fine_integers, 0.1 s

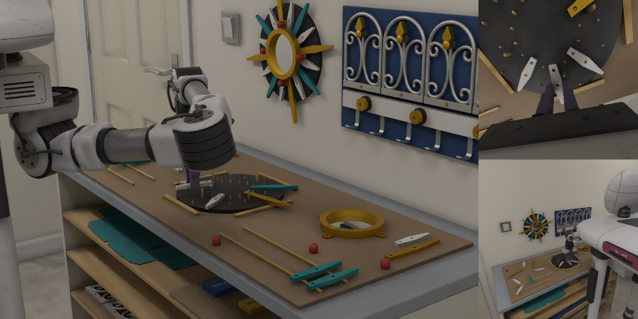R 556 58 55, 0 1 -100, -5 -100 -1, 18. Base. Camera 9 -1400 569, 40 87 -29, 91 -42 -3
55611,5835,5530,-31356,715,56,1758,0,0,0

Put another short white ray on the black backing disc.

55611,5835,4230,-31353,717,62,0,6,-8,-5
